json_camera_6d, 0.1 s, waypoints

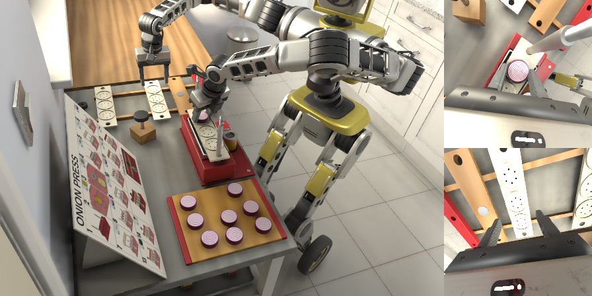R -240 -240 1300, -7 74 67, -95 16 -27, 72. L -62 -102 1133, -27 50 82, 77 -39 50, 43. Base. Camera 801, 6 -74 -67
{"right": {"position": [-0.240, -0.240, 1.300], "rotation": [0.309, 0.656, -0.689, -0.949, 0.162, -0.272], "gripper": 0.072}, "left": {"position": [-0.062, -0.102, 1.133], "rotation": [-0.570, -0.771, 0.284, 0.775, -0.389, 0.498], "gripper": 0.043}, "base": [0.000, 0.000, 0.000]}

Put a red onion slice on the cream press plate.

{"right": {"position": [-0.240, -0.240, 1.300], "rotation": [0.310, 0.656, -0.689, -0.949, 0.162, -0.272], "gripper": 0.072}, "left": {"position": [-0.062, -0.102, 1.132], "rotation": [-0.575, -0.769, 0.281, 0.770, -0.391, 0.504], "gripper": 0.058}, "base": [0.000, 0.000, 0.001]}
